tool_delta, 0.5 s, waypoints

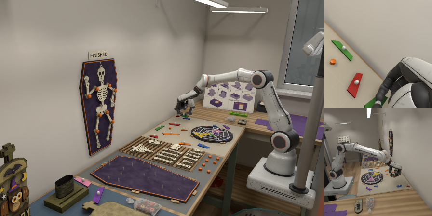R 183 585 1846, 0 100 -1, -97 0 24, 0, tips 25 51 155, 26 80 157, 9 62 95, -14 59 85, -31 57 77. Base. Camera 641, 1 28 96, 100 -5 0

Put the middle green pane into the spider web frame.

R539466501499499555500t501505498i500495498m500502494r499502494l500502495 B500500500
